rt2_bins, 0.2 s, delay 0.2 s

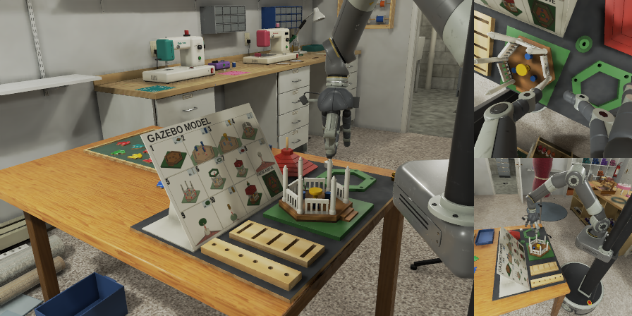R 539 200 157, -20 8 -98, 91 -35 -21, 40, tips 0 -33 176, 30 124 157, 0 30 178, -30 123 159. Base. Camera -574 468 527, 94 1 -33, -1 -100 -4

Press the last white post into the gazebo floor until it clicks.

0 128 128 134 128 128 128 190 128 128 128 128 128 128 128 128 128 128 128 128 128 128 128
